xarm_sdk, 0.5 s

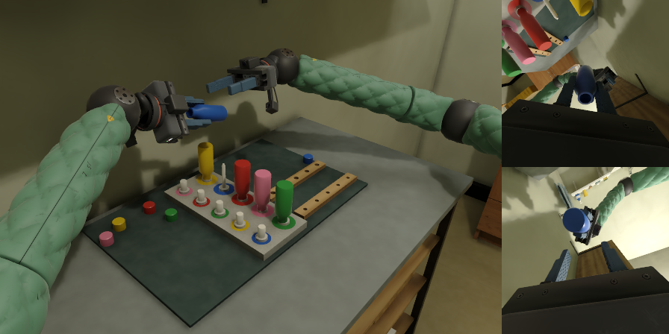R 852 -73 295, 0 100 -1, -98 0 19, 58. L 846 -3 261, 2 -95 -32, 66 -23 72, 36. Base. Camera 236 523 610, 57 -64 -51, -74 -67 1
right.set_servo_cartesian([852.4, -73.3, 295.4, 92.0, 78.9, -177.9])
right.set_gripper_position(451)
left.set_servo_cartesian([846.2, -3.2, 260.6, 114.3, 38.3, 16.8])
left.set_gripper_position(276)
base.move(0.0, 0.0, 0.0)

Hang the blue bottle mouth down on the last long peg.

right.set_servo_cartesian([852.8, -51.7, 294.9, 90.7, 77.4, -179.2])
left.set_servo_cartesian([851.2, 40.8, 293.3, 92.0, 40.2, 1.6])
left.set_gripper_position(253)
